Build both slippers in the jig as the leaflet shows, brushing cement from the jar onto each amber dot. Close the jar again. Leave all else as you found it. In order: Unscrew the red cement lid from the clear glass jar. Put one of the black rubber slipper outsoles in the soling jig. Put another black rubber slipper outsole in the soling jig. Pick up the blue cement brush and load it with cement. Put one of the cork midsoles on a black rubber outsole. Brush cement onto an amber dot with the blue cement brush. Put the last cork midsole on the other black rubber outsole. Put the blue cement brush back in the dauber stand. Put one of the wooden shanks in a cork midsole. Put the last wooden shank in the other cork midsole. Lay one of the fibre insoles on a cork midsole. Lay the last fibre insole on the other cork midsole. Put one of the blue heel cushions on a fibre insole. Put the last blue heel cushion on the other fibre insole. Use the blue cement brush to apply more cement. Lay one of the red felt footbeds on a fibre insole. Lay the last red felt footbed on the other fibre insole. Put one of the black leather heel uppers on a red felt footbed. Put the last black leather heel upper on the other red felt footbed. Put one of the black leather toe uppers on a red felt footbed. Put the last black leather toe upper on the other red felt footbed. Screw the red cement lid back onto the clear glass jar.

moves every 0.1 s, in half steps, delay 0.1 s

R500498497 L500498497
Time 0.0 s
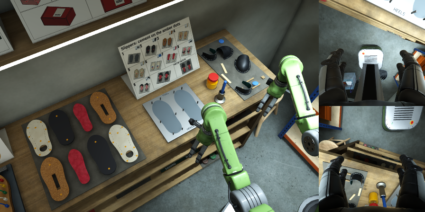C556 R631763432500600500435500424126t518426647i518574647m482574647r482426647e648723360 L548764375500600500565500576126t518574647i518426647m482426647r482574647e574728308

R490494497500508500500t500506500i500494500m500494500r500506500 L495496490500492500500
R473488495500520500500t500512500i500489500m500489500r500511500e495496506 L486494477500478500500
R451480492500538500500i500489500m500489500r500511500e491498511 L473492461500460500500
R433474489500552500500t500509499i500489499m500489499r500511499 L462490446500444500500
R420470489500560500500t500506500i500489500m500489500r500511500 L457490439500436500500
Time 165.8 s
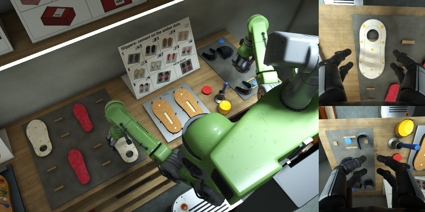C556 R608750479499600500414499449024t518480647i518520646m482520647r482480647e614714407 L459778389500600500414500449096t519556647i518444646m482444647r482556647e516733341

R549498510
R526498504
hold
hold
hold
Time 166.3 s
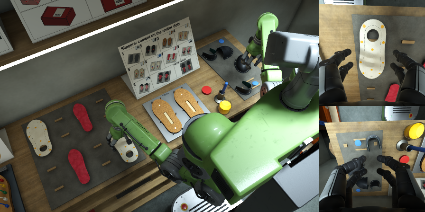C556 R614750481500600500414500450024t518480647i518520646m482520647r482480647e616715408 L459778389500600500414500449096t519556647i518444646m482444647r482556647e516733341

hold
hold
R498500499
R497500497
hold
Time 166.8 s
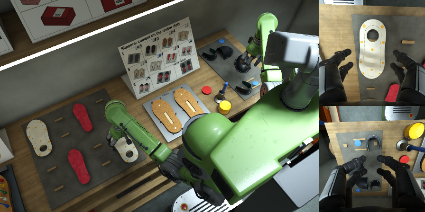C556 R614750481500600500414500450024t518480647i518520646m482520647r482480647e616715408 L459778389500600500414500449096t519556647i518444646m482444647r482556647e516733341

hold
L500500497
L500508497
L500518497
L501530498
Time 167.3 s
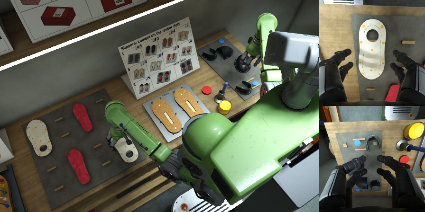C556 R614750480500600500414500450024t518480647i518520646m482520647r482480647e616715408 L459779389500600500414500449096t519556647i518444646m482444647r482556647e516733341

L500538497499502502500
L501538498
L501536498500500500500
L501528498
L500520497
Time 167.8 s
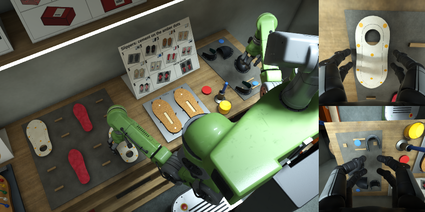C556 R614750480500600500414500450024t518480647i518520646m482520647r482480647e616715408 L458788389500600499413500450096t519556647i518444646m482444647r482556647e517737340

hold
L500502497
hold
hold
Lt500497500i500503500m500503500r500497500
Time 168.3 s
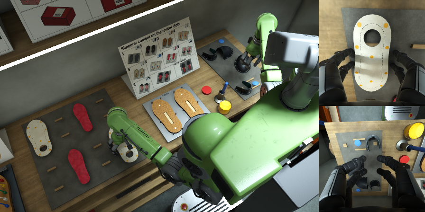C556 R614750480500600500414500450024t518480647i518520646m482520647r482480647e616715408 L458790389500600500413500450096t519556647i518444646m482444647r482556647e517739340

Lt500495500i500505500m500505500r500495500
Li500506500m500505500r500495500
Li500506500m500505500r500495500
Lt500498500i500506500m500505500r500495500
Li500506500m500505500r500495500
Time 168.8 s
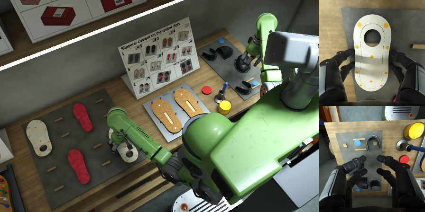C556 R614750480500600500414500450024t518480647i518520646m482520647r482480647e616715408 L458790389500600500413500450084t519551647i518451646m482449646r482551647e517739340

Lt500498500i500506500m500500501r500499500
Lt500497500i500505500m500499500r500500501
Lt500496500i500501500r500500501
Lt500496500r500499500
Lt500501500i500501500r500501500
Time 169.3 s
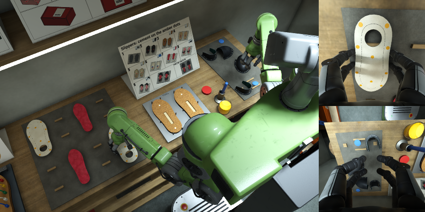C556 R614750480500600500414500450024t518480647i518520646m482520647r482480647e616715408 L458790389500600500413500450077t519548646i518454646m482449647r482552647e517738340

Lt500495500i500512500m500511500r500490500
Lt500488499i500523497m500522499r500480499
Lt500481498i500529495m500528497r500472497
L501498498r500472497
L501490498i500526496m500525498
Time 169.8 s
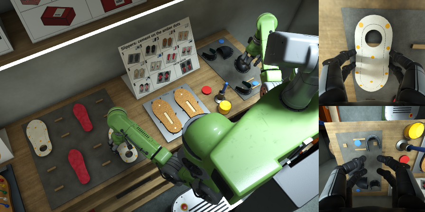C556 R614750480500600500414500450024t518480647i518520646m482520647r482480647e616715408 L458790389500600500413500450073t519547646i518457646m482453647r482550647e517738340

L503478500
L513464506
L528454516
L552454534
L576460550
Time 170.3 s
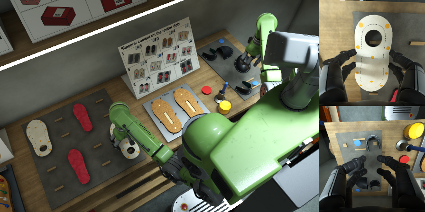C556 R614750480500600500414500450024t518480647i518520646m482520647r482480647e616715408 L464781393500600500414500450073t519547646i518457646m482453647r482550647e518735341

L587468559
L591474560
L593480561
L593486561
L591490563
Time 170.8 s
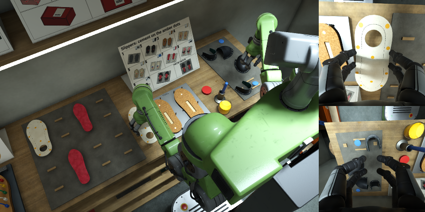C556 R614750480500600500414500450024t518480647i518520646m482520647r482480647e616715408 L488775409499600499413499450073t519547646i518457646m482453647r482550647e523734344

L591496563
L593504561
L588514557e514506533
L563526541
L534532522
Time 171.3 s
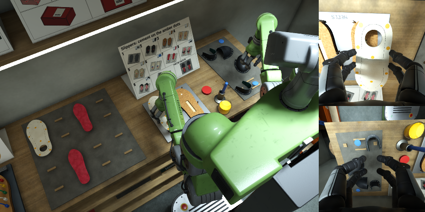C556 R614750481500600500414500450024t518480647i518520646m482520647r482480647e616715408 L510778425499600499414499450073t519547646i518457646m482453647r482550647e526735352

L510528506
L500520500
L498510499
L500506497503500500500
L500502497
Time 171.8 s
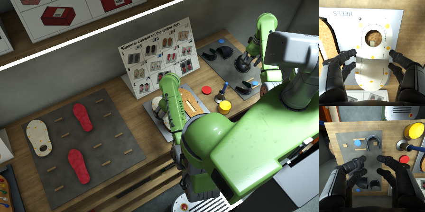C556 R614750480500600500414500450024t518480647i518520646m482520647r482480647e616715408 L511783426500600500413500450073t519547646i518457646m482453647r482550647e526738352

hold
hold
hold
hold
hold
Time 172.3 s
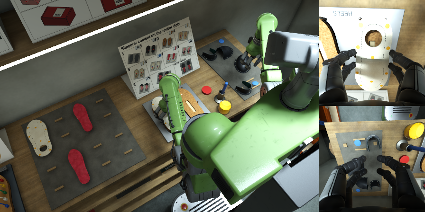C556 R614750481500600500414500450024t518480647i518520646m482520647r482480647e616715408 L511783426500600500414500450073t519547646i518457646m482453647r482550647e526738352

L498500496
hold
hold
L498498499
hold
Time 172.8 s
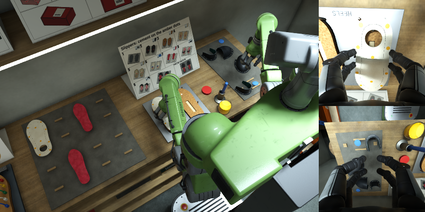C556 R614750481500600500414500450024t518480647i518520646m482520647r482480647e616715408 L511783426500600500414500450073t519547646i518457646m482453647r482550647e526739352

hold
L501502498500498500500
L501508498500496500500
L501510498
L501510498
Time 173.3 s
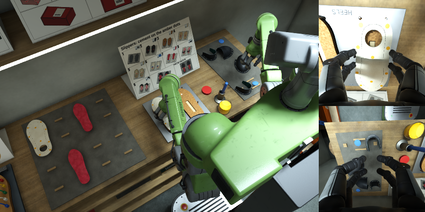C556 R614750481500600500414500450024t518480647i518520646m482520647r482480647e616715408 L511784426500600500414500448073t519547646i518457646m482453647r482550647e526739352

L501506498
L500506497
L500504497
L500504497
L500506497
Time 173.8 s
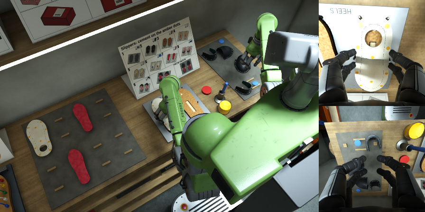C556 R614750481500600500414500450024t518480647i518520646m482520647r482480647e616715408 L511786426500600500414500448073t519546646i518457646m482452647r482550647e526740352

L500498497
hold
hold
hold
L498498499
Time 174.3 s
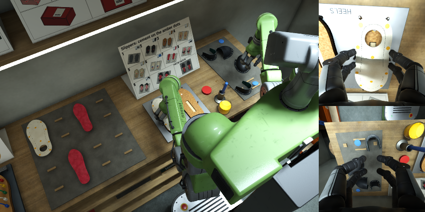C556 R614750481500600500414500450024t518480647i518520646m482520647r482480647e616715408 L512786426500600500414500448073t519546646i518457646m482452647r482550647e526740352

hold
hold
L498492496
L498486496
L498482496
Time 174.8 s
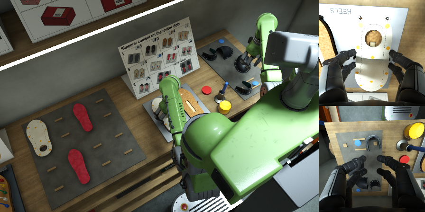C556 R614750481500600500414500450024t518480647i518520646m482520647r482480647e616715408 L511784426500600500414500448073t519546646i518457646m482452647r482550647e526739352

L500486497
L500490497
hold
hold
hold
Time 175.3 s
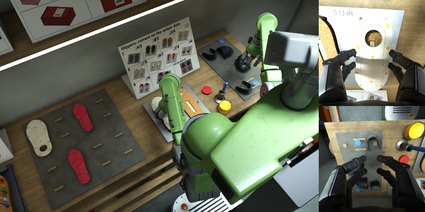C556 R614750481500600500414500450024t518480647i518520646m482520647r482480647e616715408 L511783426500600500414500448073t519546646i518457646m482452647r482550647e526739352

L501502498
L501506498
L501508498
L500510497
L498510499
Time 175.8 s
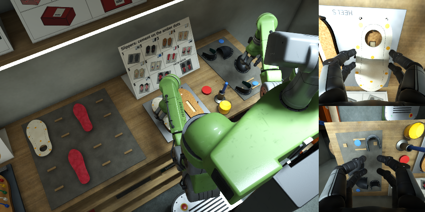C556 R614750481500600500414500450024t518480647i518520646m482520647r482480647e616715408 L511784426500600500414500448073t519546646i518457646m482452647r482550647e526739352

L498510499
L500508497
L500506497
L500506497
L498504499
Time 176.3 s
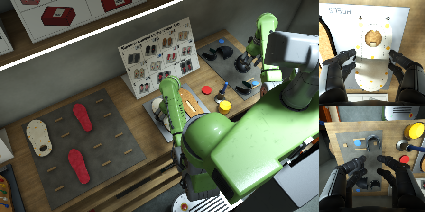C556 R614750481500600500414500450024t518480647i518520646m482520647r482480647e616715408 L511787426500600500414500448073t519546646i518457646m482452647r482550647e526740352

L500506497
L500498497
hold
hold
hold
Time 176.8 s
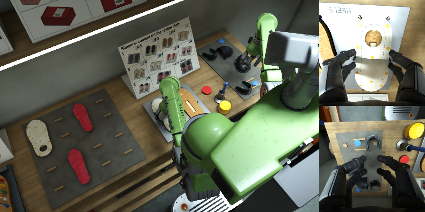C556 R614750481500600500414500450024t518480647i518520646m482520647r482480647e616715408 L511787426500600500414500448073t519546646i518457646m482452647r482549647e526740352

hold
hold
Lt500483499i500525496m500524497r500474498
Lt500492500i500512499m500511500r500488500
Lt500501500i500500501m500500501r500500501
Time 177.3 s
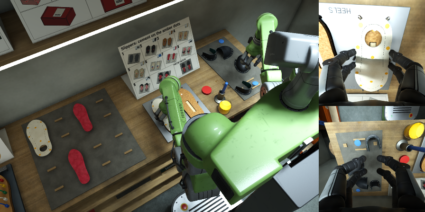C556 R614750481500600500414500450024t518480647i518520646m482520647r482480647e616715408 L511787426500600500414500448074t519546646i518457646m482452647r482550647e526740352

L498500496i500499500m500499500r500501500
Lt500502500i500499500m500499500r500501500
Lt500502500i500499500m500499500r500502500
Lt500503500i500498500m500498500r500503500
Lt500508500i500488500m500492500r500508500
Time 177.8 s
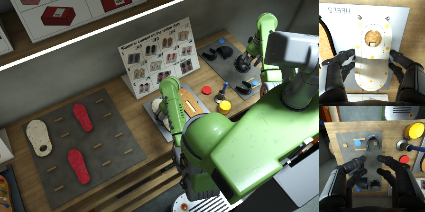C556 R614750481500600500414500450024t518480647i518520646m482520647r482480647e616715408 L511787426500600500414500448080t519550646i518453647m482449647r482553647e526740352

Lt500507500r500505500
Li500492500m500495500r500502500
Lt500501500i500498500m500500499
hold
hold
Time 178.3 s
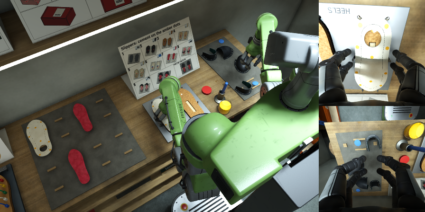C556 R614750481500600500414500450024t518480647i518520646m482520647r482480647e616715408 L511787426500600500414500448096t519556646i518443647m482443647r482557647e526740352

R500498500 L500494500
R500498503 L501486498
R500498503 L500474497
L498462499
L483460501
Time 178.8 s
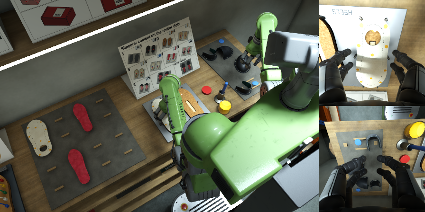C556 R614750481500600500414500450024t518480647i518520646m482520647r482480647e616715409 L511783426500600500414500448096t519556646i518444647m482444646r482557647e526739352

L459464502
R500498497 L432472505
L413482509
L401488510
L399494510
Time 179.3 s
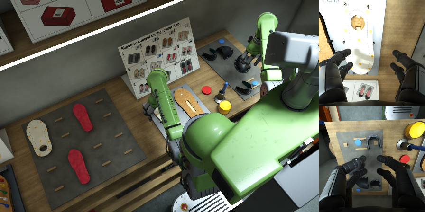C556 R614750481500600500414500450024t518480647i518520646m482520647r482480647e616715409 L493776428500600500414500448096t519556646i518444647m482444646r482557647e520733359

L400498512
L399500510
L400500509
L400502509502502501500
L401504510
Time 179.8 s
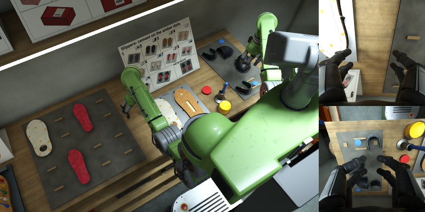C556 R614750481500600500414500450024t518480647i518520646m482520647r482480647e616715409 L467776431501600500414501449096t519556646i518444647m482444646r482557647e506729367

L401506510
L406506511500500503500
L411504511
L427502508
L445502506
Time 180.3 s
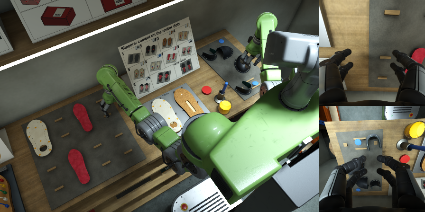C556 R614750481500600500414500450024t518480647i518520646m482520647r482480647e616715409 L443778434501600499414500449096t519556646i518444647m482444646r482557647e492721375

L469502502
hold
L500500497
hold
L501498498
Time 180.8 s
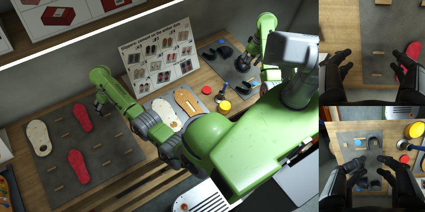C556 R614750481500600500414500450024t518480647i518520646m482520647r482480647e616715409 L439778435500600500414500449096t519556646i518444647m482444646r482557647e489719376

hold
hold
L503498500
hold
hold
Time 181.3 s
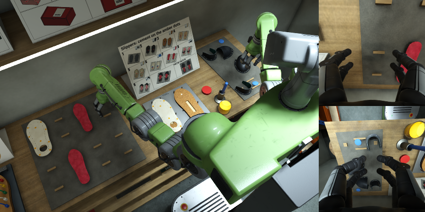C556 R614750481500600500414500450024t518480647i518520646m482520647r482480647e616715409 L439778435500600500414500449096t519556646i518444647m482444646r482557647e489719377

hold
B500503500
B501510500
B502519500
B503529500
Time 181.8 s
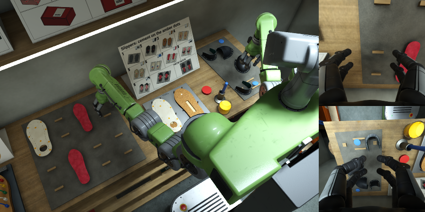C556 R612750480500600500414500450024t518480647i518520646m482520647r482480647e612715407 L436778434499600499414499449096t519556646i518444647m482444646r482557647e486719375

B504538500
B505547500
B505553500
B506558500
B506562500
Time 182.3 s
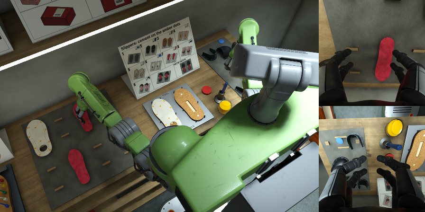C556 R587750469500600500414500450024t518480647i518520646m482520647r482480647e589715397 L412778423500600500414500449096t519556646i518444647m482444646r482557647e463719365

B507566500
B506566500
B507566500
B506563501
B506560501
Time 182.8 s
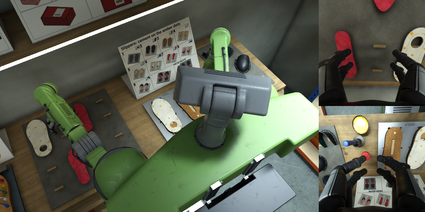C556 R556750455500600500414500450024t518480647i518520646m482520647r482480647e558715383 L381778408500600500414500449096t519556646i518444647m482444646r482557647e432719350

B505555500
B505548500
B504540500
B503532500
B502523500
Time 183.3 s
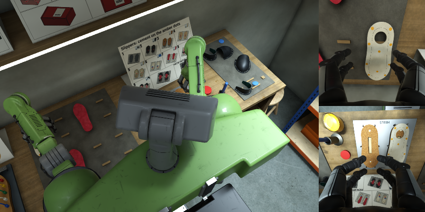C556 R533749445501600500414501450024t518480647i518520646m482520647r482480647e536715372 L359778398500600500414500449096t519556646i518444647m482444646r482557647e410719340

B502513500
hold
hold
hold
hold
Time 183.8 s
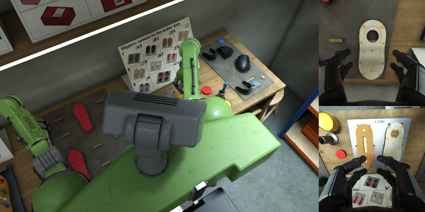C556 R531750444500600500414500450024t518480647i518520646m482520647r482480647e533715371 L356778398500600500414500449096t519556646i518444647m482444646r482557647e407719339

hold
hold
L498508496
L501518498
L500528500
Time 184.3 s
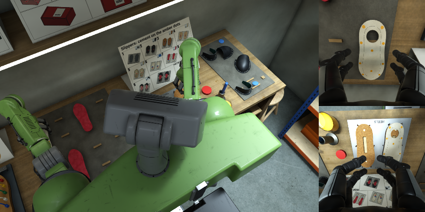C556 R531750444500600500414500449024t518480647i518520646m482520647r482480647e533715371 L356780397500600499414500449096t519556646i518444647m482444646r482557647e407720339

L499534502503502500500
L498538499
L500534497
L500526497500500500500
L500518497
